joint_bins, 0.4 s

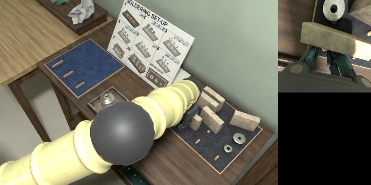R joints 140 36 4 94 -41 -50 19, 751 -496 33, 0 0 -100, -19 -98 0, 25. Torso joints 506. Camera 199 -687 977, 49 36 -79, 60 -80 0

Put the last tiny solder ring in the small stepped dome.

128 128 128 128 128 128 128 29 128
